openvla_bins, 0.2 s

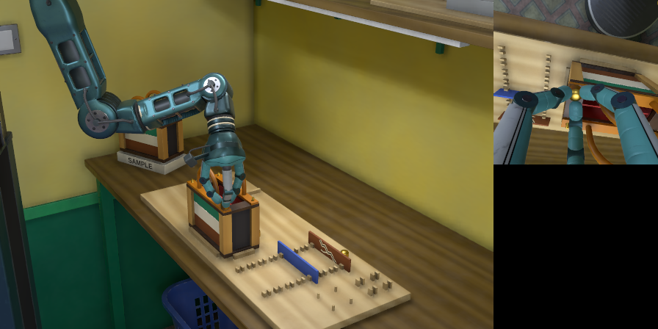R -50 76 1460, 1 92 40, -21 -39 90, 13, tips 0 -15 152, 13 7 152, -13 7 152. Base. Camera 813, -1 -92 -39

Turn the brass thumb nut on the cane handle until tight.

128 124 126 128 130 129 23 128 128 128 128 128 128 128 128 128 128 128 128
